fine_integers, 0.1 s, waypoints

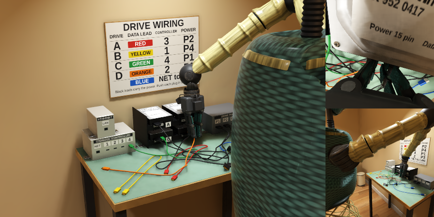R 698 -165 53, -14 2 -99, -10 -99 -1, 14. Base. Camera -494 693 619, 82 -49 -30, -52 -85 -3
69821,-16491,5282,-31177,1572,2180,1355,0,0,0

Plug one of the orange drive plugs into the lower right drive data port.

69817,-16470,5285,-31176,1568,2099,1357,-29,3,-1
